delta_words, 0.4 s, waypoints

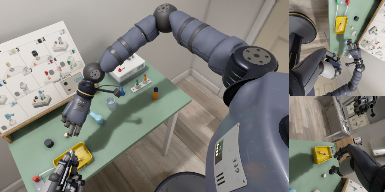R -247 647 343, -41 91 -7, -14 -14 -98, 27, tips 15 26 125, 24 68 126, 6 68 125, -10 40 63, -22 40 57. L -182 482 166, 20 -12 97, -5 -99 -12, 12, tips 15 -32 124, 23 -59 125, 7 -58 125, -10 -43 56, -22 -42 51. Base. Camera 786, 1 80 60, 100 -1 0

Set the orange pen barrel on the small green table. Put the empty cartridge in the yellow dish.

R down 11 away 90 tipnear 1 cw 18 tipright 21 open 1t500500500i501501500m500500500r500500502l501501502 L right 0 close 12t502484495i498507497m500507497r500500500l500500500 B500500500
